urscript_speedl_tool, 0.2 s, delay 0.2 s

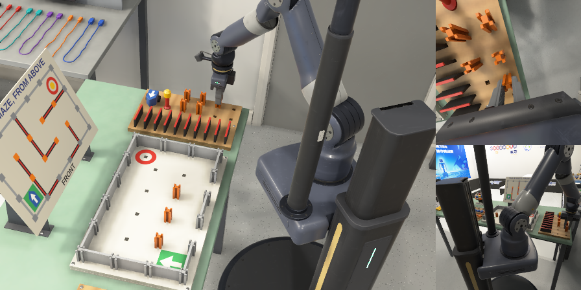R 81 1132 1438, 0 100 0, 21 0 98, 18. Base. Camera 1168, 5 68 73, 100 -7 0

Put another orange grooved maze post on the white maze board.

speedl(in_tool([0.000, -0.002, -0.081, 0.00, 0.00, 0.00]), a=5)
rq_move(254)
set_base([0.000, 0.000, 0.00])
